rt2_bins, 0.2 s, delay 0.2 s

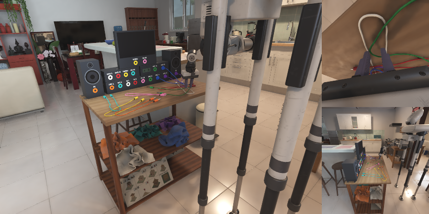R 610 -186 835, 25 -9 -96, 33 95 0, 26. Base. Camera -313 671 1209, 77 -51 -39, -57 -82 -5

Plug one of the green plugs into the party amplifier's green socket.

0 144 141 140 127 124 143 194 128 128 128
